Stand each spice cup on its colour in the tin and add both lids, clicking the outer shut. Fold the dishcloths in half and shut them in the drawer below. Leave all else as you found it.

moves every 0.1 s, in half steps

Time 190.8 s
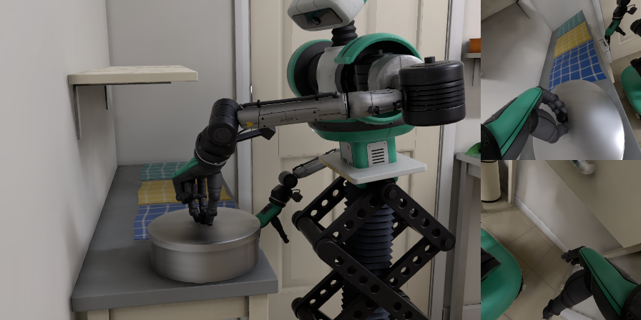C512 R520653632516598506407517468096t515488623i521606624m504606625r487607622l472604602e608562653 L481575479499600502555502417017t515470624i524438625m506437625r490457556l478459551e574516446

Lt500520500i499480499m500482499
Lt500519500i500488500m500489500r500501506l501501506
Lt500514499i500496500l501500504
Lt500502500r500500504l500500503
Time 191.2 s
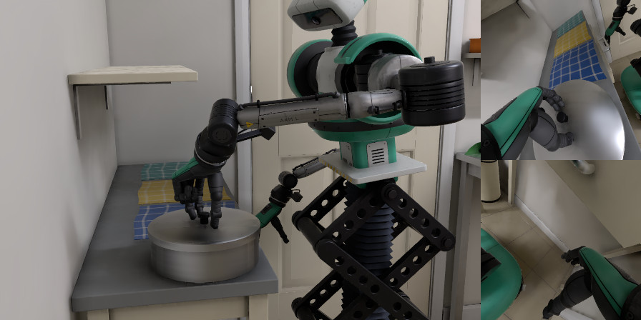C512 R520653631516598506407517468096t515488623i521606624m504606625r487607622l472604602e608562653 L481575479499600502555502417055t515491624i524421625m506422625r490459563l479460557e574516446

Lt500494500r500500502l500500502
Lt499492501m500501500r500500502l500501502
hold
Li500501500m500502500
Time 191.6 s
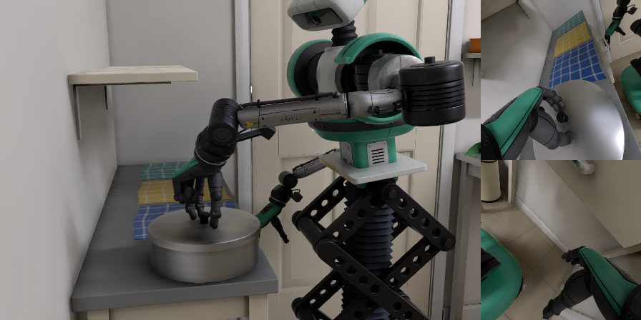C512 R520652632516598506407517468096t515488623i521606624m504606625r487607622l472604602e608562653 L481575479499600502555502417049t515486624i524422625m506422625r490459565l478461559e574516446

L500498500t500491499i500505500m500505499r500500499l501500499
L500494500t501484498i499508500m500507499r500500497l501499497
L500490500t500501500i500499500m500498500r500500501l500500501
L500482500t500506501
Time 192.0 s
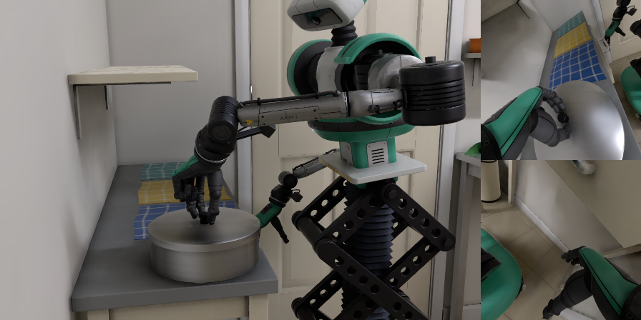C512 R520653631516598506407517468096t515488623i521606624m504606625r487607622l472604602e608562653 L481573479499600502555502417038t515479624i523426625m506425625r490460565l479461558e574516446

L500476500m500495501r500500502l500500502
L502468501r500500501
L506460501
L511446501
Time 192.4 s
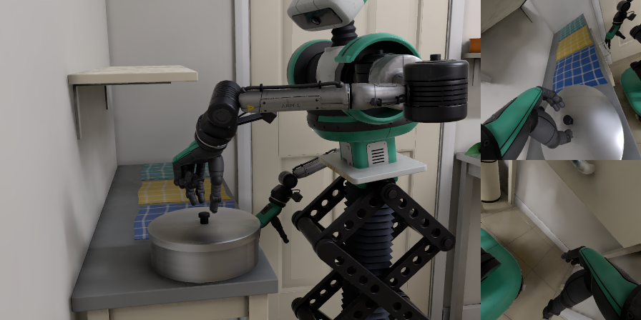C512 R520653631516598506407517468096t515488623i521606624m504606625r487607622l472604602e608562653 L481567479499600502555502417047t515484625i524422625m506422625r490460566l479461560e575516446

L513444500
L509464500
hold
L500498500
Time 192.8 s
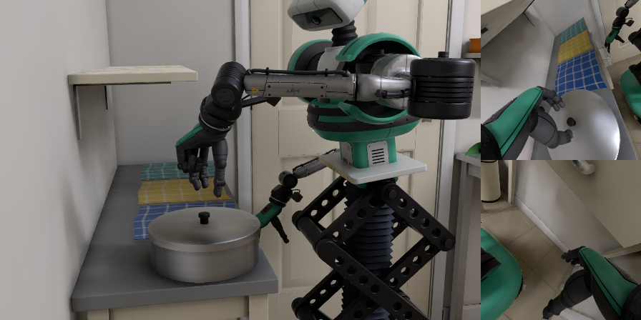C512 R520653632516598506407517468096t515488623i521606624m504606625r487607622l472604602e608562653 L483560479499600501555502417047t515484625i524422625m506422625r490460566l479461560e577515446

hold
E498499
E485498
E462495
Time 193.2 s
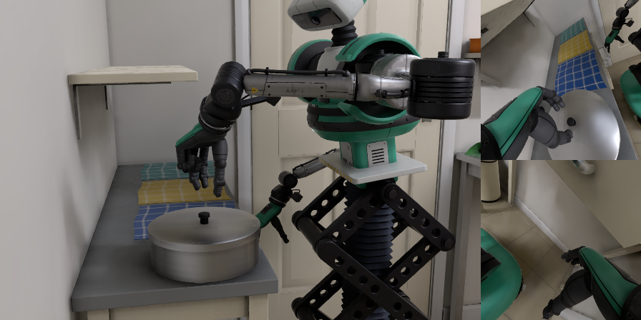C512 R520652632516598506407517468096t515488623i521606624m504606625r487607622l472604602e608562653 L483560479499600502555502417047t515484625i524422625m506422625r490460566l479461560e577515446

E432492
E401488
E374484
E353482
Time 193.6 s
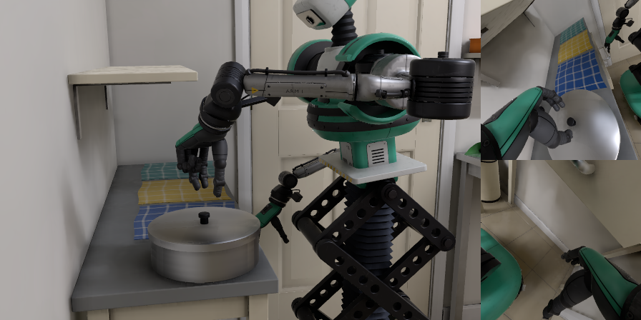C512 R520652631516598506407517468096t515488623i521606624m504606625r487607622l472604602e608562653 L483560479499600502555502417047t515484625i524422625m506422625r490460566l479461560e577515446

E338480
E331479
E332479
E341481
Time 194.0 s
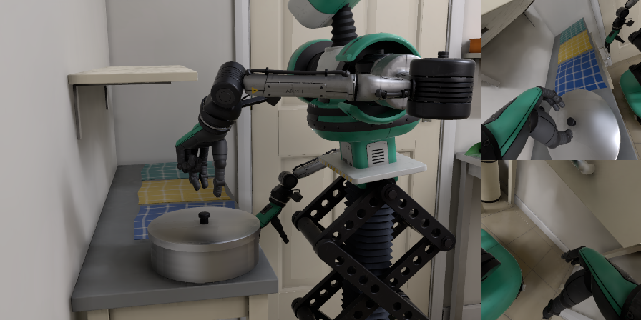C512 R520652631516598506407517468096t515488623i521606624m504606625r487607622l472604602e608562653 L483560479499600502555502417047t515484625i524422625m506422625r490460566l479461560e577515446

E358483
E381486
E410489
E443493
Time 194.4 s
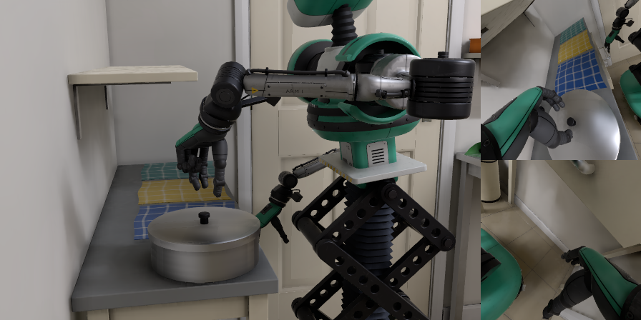C512 R520652631516598506407517468096t515488623i521606624m504606625r487607622l472604602e608562653 L483560479499600502555502417047t515484625i524422625m506422625r490460566l479461560e577515446

hold
hold
hold
hold
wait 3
